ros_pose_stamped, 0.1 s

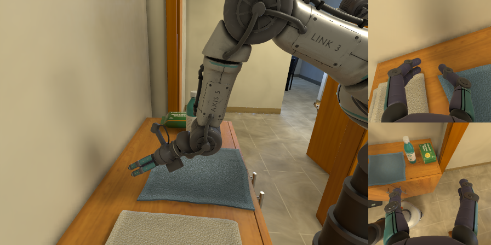R 313 -167 350, 64 37 -67, 58 -81 11, 83, tips 0 -50 96, 8 49 97, -8 49 97. L 351 446 103, 63 55 -54, 48 -83 -29, 26, tips 0 19 96, 8 -18 97, -8 -18 97. Camera -5 615 371, 70 -60 -38, -64 -77 1
right_pose: {position: {x: 0.3135, y: -0.1672, z: 0.3497}, orientation: {x: -0.864, y: -0.300, z: -0.398, w: 0.075}}
right_gripper: {position: 0.0832}
right_thumb: {thumb_x: 0.0000, thumb_y: -0.0498, thumb_z: 0.0961}
right_index: {index_x: 0.0076, index_y: 0.0490, index_z: 0.0969}
right_middle: {middle_x: -0.0076, middle_y: 0.0490, middle_z: 0.0969}
left_pose: {position: {x: 0.3506, y: 0.4457, z: 0.1031}, orientation: {x: -0.864, y: -0.159, z: -0.412, w: 0.244}}
left_gripper: {position: 0.0261}
left_thumb: {thumb_x: 0.0000, thumb_y: 0.0193, thumb_z: 0.0963}
left_index: {index_x: 0.0076, index_y: -0.0181, index_z: 0.0966}
left_middle: {middle_x: -0.0076, middle_y: -0.0181, middle_z: 0.0966}

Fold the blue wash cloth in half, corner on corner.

right_pose: {position: {x: 0.3132, y: -0.1672, z: 0.3500}, orientation: {x: -0.864, y: -0.300, z: -0.398, w: 0.075}}
left_pose: {position: {x: 0.3467, y: 0.4354, z: 0.0862}, orientation: {x: -0.875, y: -0.215, z: -0.376, w: 0.215}}
left_thumb: {thumb_x: 0.0000, thumb_y: 0.0195, thumb_z: 0.0963}
left_index: {index_x: 0.0076, index_y: -0.0182, index_z: 0.0970}
left_middle: {middle_x: -0.0076, middle_y: -0.0182, middle_z: 0.0970}
